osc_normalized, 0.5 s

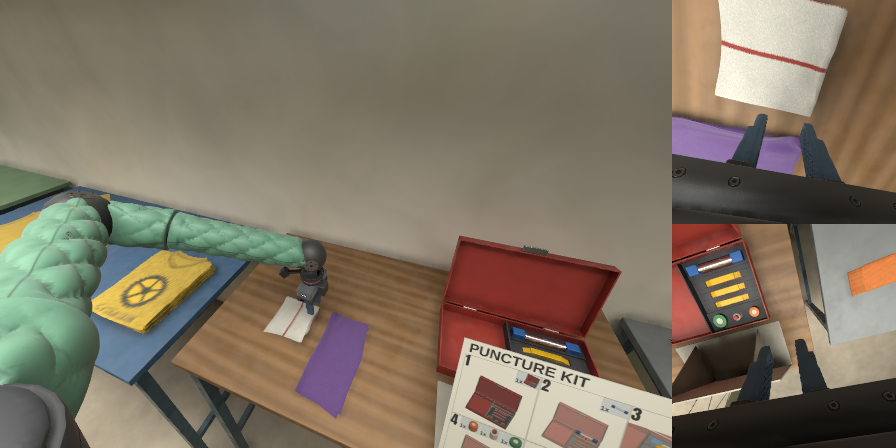R 627 -561 357, 0 0 -100, -4 -100 0, 26. L 623 288 75, 0 0 -100, 100 -4 0, 38. Base. Camera 138 30 758, 77 29 -56, 35 -94 0

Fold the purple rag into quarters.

[0.000, -0.003, -0.001, 0.000, 0.000, 0.000, 0.52, -0.430, -0.518, -0.001, -0.007, -0.013, 0.005, 0.14, 0.000, 0.000, 0.000]
